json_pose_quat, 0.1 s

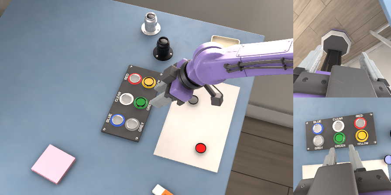R 604 -455 49, 45 -33 -83, -59 -81 0, 34. L 404 -40 172, 0 0 -100, 0 -100 0, 94. Camera 874 167 1077, -19 -51 -84, -93 37 -1
{"right": {"position": [0.604, -0.455, 0.049], "rotation": [0.091, 0.909, -0.295, 0.279], "gripper": 0.034}, "left": {"position": [0.404, -0.040, 0.172], "rotation": [0.000, 1.000, -0.002, 0.000], "gripper": 0.094}}

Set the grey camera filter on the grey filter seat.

{"right": {"position": [0.544, -0.441, 0.051], "rotation": [0.077, 0.923, -0.251, 0.283], "gripper": 0.040}, "left": {"position": [0.404, -0.041, 0.172], "rotation": [0.000, 1.000, -0.002, 0.001]}}
